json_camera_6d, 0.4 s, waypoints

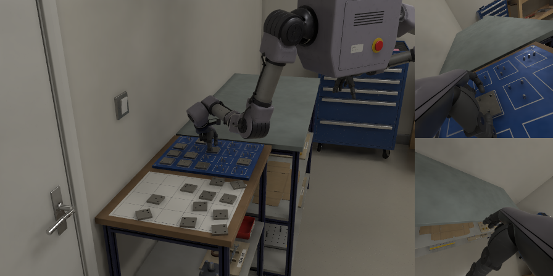R 647 -210 1994, 2 92 40, -47 -34 81, 96, tips 15 -12 123, 26 105 124, 5 106 125, -16 106 122, -40 102 103. L 23 47 1869, 16 94 31, -18 33 -93, 30, tips 17 -16 109, 24 -76 110, 5 -45 63, -12 -43 55, -28 -40 51. Base. Camera 809, -2 -92 -40
{"right": {"position": [0.647, -0.210, 1.994], "rotation": [-0.884, 0.203, -0.422, -0.468, -0.342, 0.815], "gripper": 0.096, "thumb": [0.015, -0.012, 0.123], "index": [0.026, 0.105, 0.124], "middle": [0.005, 0.106, 0.125], "ring": [-0.016, 0.106, 0.122], "little": [-0.040, 0.102, 0.103]}, "left": {"position": [0.023, 0.047, 1.869], "rotation": [0.971, -0.090, -0.222, -0.181, 0.333, -0.925], "gripper": 0.030, "thumb": [0.017, -0.016, 0.109], "index": [0.024, -0.076, 0.110], "middle": [0.005, -0.045, 0.063], "ring": [-0.012, -0.043, 0.055], "little": [-0.028, -0.040, 0.051]}, "base": [0.000, 0.000, 0.000]}

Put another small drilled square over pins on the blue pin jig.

{"right": {"position": [0.647, -0.210, 1.994], "rotation": [-0.884, 0.203, -0.422, -0.468, -0.342, 0.815], "gripper": 0.096, "thumb": [0.015, -0.012, 0.123], "index": [0.026, 0.105, 0.124], "middle": [0.005, 0.106, 0.125], "ring": [-0.016, 0.106, 0.122], "little": [-0.040, 0.102, 0.103]}, "left": {"position": [0.020, 0.039, 1.840], "rotation": [0.957, -0.068, -0.281, -0.237, 0.374, -0.897], "gripper": 0.037, "thumb": [0.016, -0.011, 0.114], "index": [0.024, -0.082, 0.117], "middle": [0.005, -0.043, 0.073], "ring": [-0.012, -0.040, 0.064], "little": [-0.027, -0.038, 0.058]}, "base": [0.000, 0.000, 0.000]}
